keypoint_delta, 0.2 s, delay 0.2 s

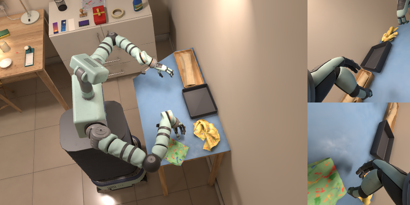R 27 1546 711, 22 79 -57, 44 44 78, 39, tips 13 14 104, 18 65 105, 3 65 105. L -44 1483 1112, 33 94 -8, -91 34 23, 58, tips 13 -4 104, 18 -74 105, 3 -74 105. Base. Camera 1616, -7 85 52, 100 9 0

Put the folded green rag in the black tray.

R493467460514528530515511548t500500500i500500500m500500500 L500500500505499499496502501t499500500i500500500m500500500 B500500500
